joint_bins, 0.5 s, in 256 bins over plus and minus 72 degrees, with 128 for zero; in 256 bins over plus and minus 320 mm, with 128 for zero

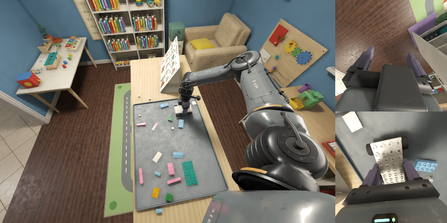R joints 83 70 -123 82 -50 3 59, 401 -547 54, 0 0 -100, -70 72 0, 63. L joints -12 109 -51 105 -25 5 101, 206 611 98, 0 0 -100, 0 -100 0, 94. Torso joints 563. Base. Head -55 58. Camera 200 -57 832, 31 -44 -85, -82 -58 0

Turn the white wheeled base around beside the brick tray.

134 118 132 151 118 116 106 143 128 128 128 128 128 128 128 255 128 128 128 128 128 128
